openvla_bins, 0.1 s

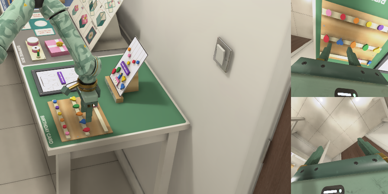R -159 398 943, -10 80 60, 14 -58 80, 110. L -216 62 1676, -10 80 59, -38 -58 72, 49. Base. Camera 1941, 10 -80 -60

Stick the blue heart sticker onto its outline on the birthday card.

128 128 128 128 128 128 255 126 131 129 128 128 128 81 128 128 128
